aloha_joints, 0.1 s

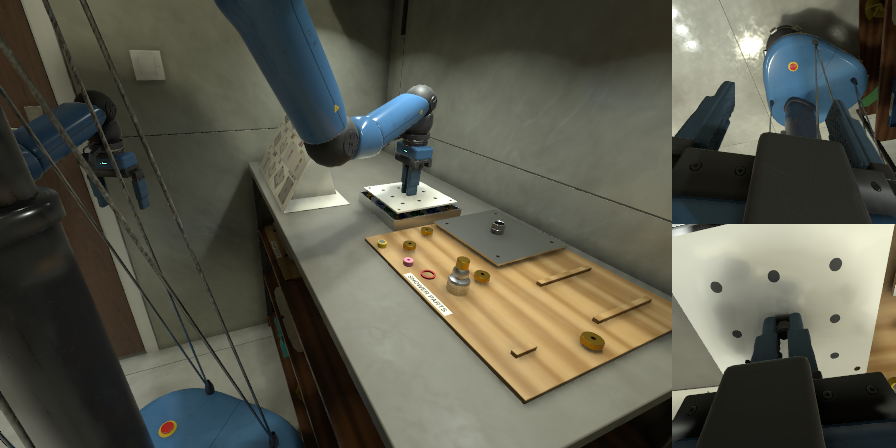R joints 22 26 78 0 -103 27, 552 -402 60, 0 0 -100, -75 -66 0, 13. L joints 15 -30 135 0 -105 -1, 243 260 46, 0 0 -100, 25 -97 0, 94. Torso joints 743. Base. Camera -293 -485 377, 84 29 -46, 33 -94 1
[0.265, -0.518, 2.349, -0.002, -1.833, -0.016, 1.00, 0.376, 0.447, 1.358, -0.002, -1.805, 0.471, 0.14, 0.743, 0.000, 0.000, 0.000]

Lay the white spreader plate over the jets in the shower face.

[0.266, -0.519, 2.349, -0.002, -1.833, -0.017, 1.00, 0.376, 0.445, 1.344, -0.002, -1.788, 0.471, 0.00, 0.743, 0.000, 0.000, 0.000]
